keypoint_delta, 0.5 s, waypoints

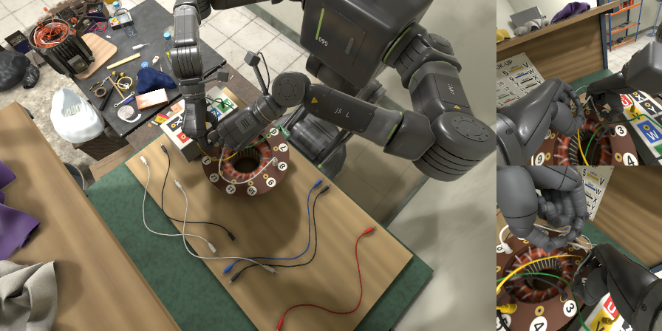R -110 647 331, 36 92 -11, -34 2 -94, 1, tips 18 34 107, 19 55 108, 6 45 62, -10 43 56, -22 42 51. L -78 575 307, -37 91 17, 73 17 66, 0, tips 18 -40 107, 20 -51 108, 6 -45 63, -10 -43 56, -22 -42 51. Base. Camera 832, -2 93 37, 100 2 0

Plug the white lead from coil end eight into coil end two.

R500517503499500496502500504t503528480i506475480m500500500r500500500l500500501 L500500500503500503497499497t501483488i503516488m500500500r500500500l500500500 B500500500
